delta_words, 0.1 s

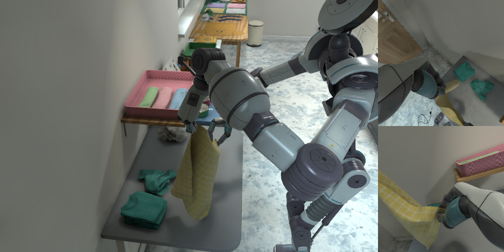R 107 867 1153, -35 60 -72, -93 -12 35, 0, tips 21 51 151, 30 69 153, 6 70 153. L 1 632 964, 7 88 47, 43 -46 78, 0, tips 21 -51 154, 30 -63 155, 5 -61 154. Base. Camera 1892, -1 56 83, 100 1 0

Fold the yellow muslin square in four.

R left 1 up 13 away 8 tipaway 3 ccw 6t501502499i500498499m500500500 L right 5 down 8 near 17 ccw 2 tipright 1t501487496i499510497m500502499 B500500500
